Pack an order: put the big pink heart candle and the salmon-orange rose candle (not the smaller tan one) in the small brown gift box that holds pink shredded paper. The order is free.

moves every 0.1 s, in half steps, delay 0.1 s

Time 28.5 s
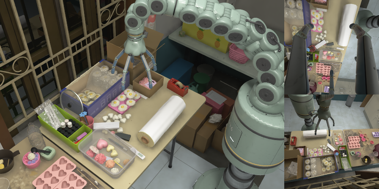C544 R498717502500600500512500401182t500400692i595469692m559581692r441581692l405469692e548630492

hold
R497508494500502500500t500506500i494502500m497495500r503495500l506502500
R493520483500506500500t500512500i489504500m493491500r507491500l511504500
R490530475500508500500t500511500i489504500m493491500r507491500l511504500
R489532471500508502500t500509500i490503500m494491500r506491500l510503500
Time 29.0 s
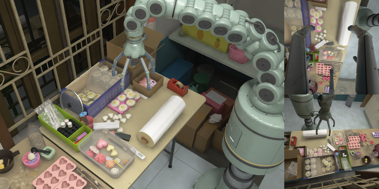C544 R497721499500600500508500400166t500411692i584473692m552572692r448572692l416473692e546632490

R487532472500508502500t500506500i490503500m494491500r506491500l510503500
R485532472500508502500t500505500i490503500m494491500r506491500l510503500
R487534474498508502500t500505500i490503500m494491500r506491500l510503500
R489534473498508502500t500507500i490503500m494491500r506491500l510503500
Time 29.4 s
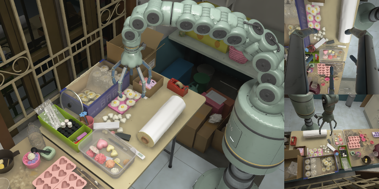C544 R494728493499600500502500400143t500419692i572477692m545561692r455561692l428477692e544635486

R487534472500508502500t500508500i489503500m494491500r506491500l511503500
R487534472500508500500t500509500i489503500m493491500r507491500l511503500
R489534471500508500500t500509500i489503500m493491500r507491500l511503500
R489532473500508502500t500509500i496501500m497496500r503496500l504501500
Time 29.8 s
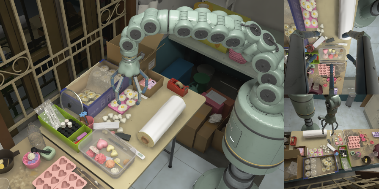C544 R491736487499600500496499400117t500430692i559481692m536550692r464550692l441481692e541640483

R487532474500508502500t500509500i496501500m497496500r503496500l504501500
R487532474500508502500t500509500i497501500l503501500
R487532474498508502500t500499500
R487532474498510502500t500511499i479507497m487482497r513482497l521507497
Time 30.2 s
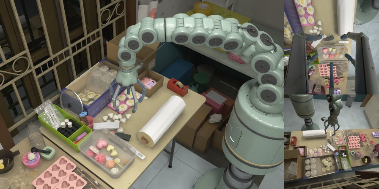C544 R489743481498600500490499401104t500439692i555482692m534546692r466546692l445482692e539645480

R487534474500510502500t500501500i499500500m499499500r501499500l501500500
R487534472500508502500t500504500m502503500r498503500
R489532471500508502500t500501500i509497501m506508501r494508501l491497501
R487532474500508502500t500501500i504499500m503504500r497504500l496499500
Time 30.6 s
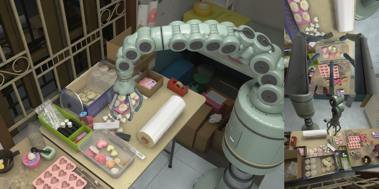C544 R486750476497600500483499401098t500443692i552483692m532544691r468544691l448483692e536651476

R487534472500508502500m501501500r499501500
R487534472498508502500
R487532474498508502500
R487532474500508502500
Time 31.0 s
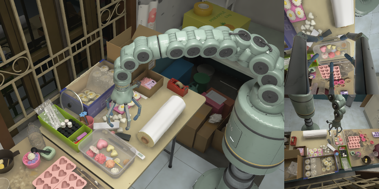C544 R483757469497600499477499403100t500444692i553483692m533545691r467545691l447483692e533657473

R487532474500508502500
R487532472498508502500
R487532472498508502500
R487532472500508502500
